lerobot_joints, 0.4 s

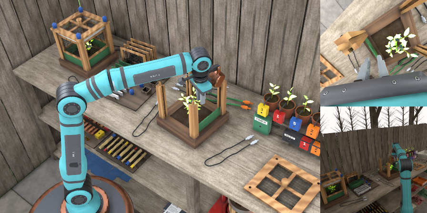R joints 38 5 81 0 93 -16, 573 -399 1078, 0 0 -100, 38 93 0, 20. Base. Camera -479 -1197 2298, 51 52 -69, 65 -76 -9
{"j1.pos": 37.9, "j2.pos": 5.4, "j3.pos": 81.2, "j4.pos": 0.1, "j5.pos": 93.1, "j6.pos": -15.7, "grip.pos": 18, "forward.pos": 0.0, "left.pos": 0.0, "turn_left.pos": 0.0}

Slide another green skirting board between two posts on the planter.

{"j1.pos": 29.1, "j2.pos": 1.3, "j3.pos": 82.8, "j4.pos": 0.0, "j5.pos": 95.7, "j6.pos": 3.9, "grip.pos": 18, "forward.pos": -0.2, "left.pos": -0.1, "turn_left.pos": 0.0}
